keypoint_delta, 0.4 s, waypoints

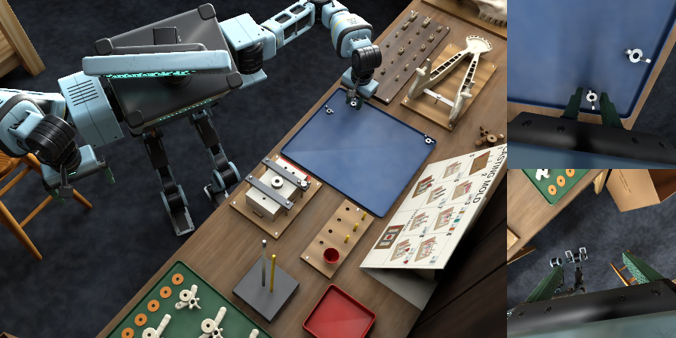R -412 922 510, 0 100 0, -89 0 -45, 110. L 325 1183 979, 0 100 0, -75 -1 66, 32. Base. Camera 1201, -1 85 52, 100 1 0

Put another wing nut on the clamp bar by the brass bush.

L500499500524501479476501521 B500500500
